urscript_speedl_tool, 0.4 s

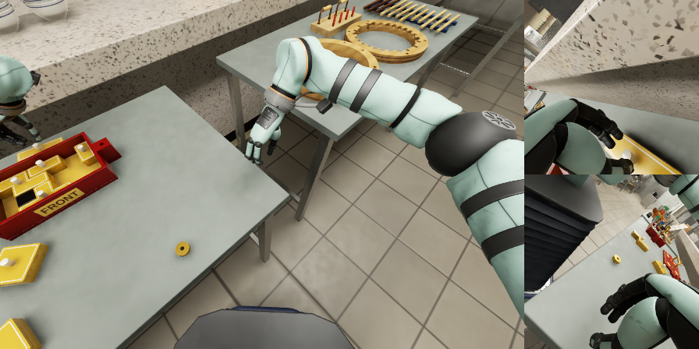R 2 380 306, 0 100 0, -74 0 -68, 22, tips 13 22 104, 20 57 105, 5 57 105. L -633 412 392, 0 100 0, 97 0 26, 22, tips 13 -22 105, 20 -57 105, 5 -56 105. Base. Camera 472, -1 83 56, 100 1 0

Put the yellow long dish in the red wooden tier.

speedl(in_tool([0.000, 0.000, 0.000, 0.00, 0.00, 0.00]), a=5) # right
rq_move(184) # right
set_thumb([0.000, 0.000, 0.000]) # right
set_index([0.000, 0.000, 0.000]) # right
set_middle([0.000, 0.000, 0.000]) # right
speedl(in_tool([-0.004, 0.003, 0.049, 0.00, 0.00, 0.00]), a=5) # left
rq_move(186) # left
set_thumb([0.000, 0.000, 0.000]) # left
set_index([0.000, 0.000, 0.000]) # left
set_middle([0.000, 0.000, 0.000]) # left
set_base([0.000, 0.000, 0.000])
